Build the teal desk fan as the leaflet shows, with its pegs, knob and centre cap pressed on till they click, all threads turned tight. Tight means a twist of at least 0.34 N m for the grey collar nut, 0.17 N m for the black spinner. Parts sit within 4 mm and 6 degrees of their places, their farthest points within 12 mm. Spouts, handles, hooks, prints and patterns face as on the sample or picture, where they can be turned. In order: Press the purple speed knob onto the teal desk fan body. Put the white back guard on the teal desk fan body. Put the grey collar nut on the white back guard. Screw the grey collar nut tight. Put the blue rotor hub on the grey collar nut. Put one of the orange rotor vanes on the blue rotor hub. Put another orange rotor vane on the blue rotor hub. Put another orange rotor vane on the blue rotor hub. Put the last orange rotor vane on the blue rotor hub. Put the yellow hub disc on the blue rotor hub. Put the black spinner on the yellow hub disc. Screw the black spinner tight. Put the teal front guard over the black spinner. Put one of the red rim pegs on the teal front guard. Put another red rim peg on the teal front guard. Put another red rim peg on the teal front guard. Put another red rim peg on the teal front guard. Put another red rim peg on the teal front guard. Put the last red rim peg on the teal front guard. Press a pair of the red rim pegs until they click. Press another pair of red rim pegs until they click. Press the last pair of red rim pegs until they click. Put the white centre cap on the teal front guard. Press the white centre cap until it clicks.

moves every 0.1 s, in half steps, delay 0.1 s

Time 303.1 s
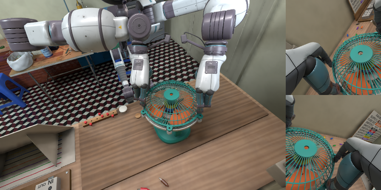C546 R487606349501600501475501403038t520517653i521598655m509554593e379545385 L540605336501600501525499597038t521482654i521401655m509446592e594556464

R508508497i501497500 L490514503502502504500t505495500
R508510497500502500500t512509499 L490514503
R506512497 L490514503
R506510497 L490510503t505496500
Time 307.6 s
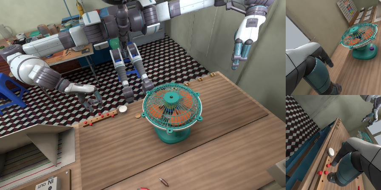C546 R417639367519592466594492532011t521535654i523580655m509554593e294592440 L585597379493598484541517589038t522482653i522402655m509446592e619572517

L504500502
hold
hold
R500500500
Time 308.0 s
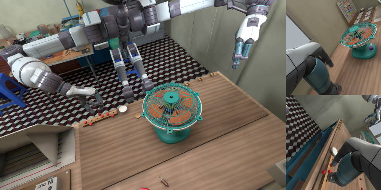C546 R416643367520592467594492533011t522535654i523580655m509554593e294592440 L586597379492599485541517589038t522482653i522402655m509446592e619573518

R500504500
R500514500502500502500
R500524498
R502530498
R500530498
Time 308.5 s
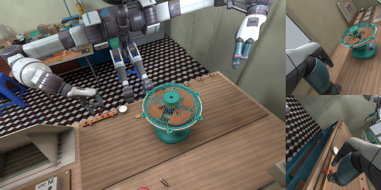C546 R417645367519593468594492533011t522535654i523580655m509554593e295592439 L586597379492599485541517590038t522482653i522402655m509446592e619573518

R500528500
R498522500
R500512502
hold
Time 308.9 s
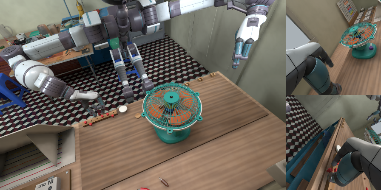C546 R417650367519593468594492533011t521536654i523580655m509554593e295593439 L586597379492599485541517590038t522482653i522402655m509446592e619573518

Rt501500500
hold
hold
R500498500
R500488500
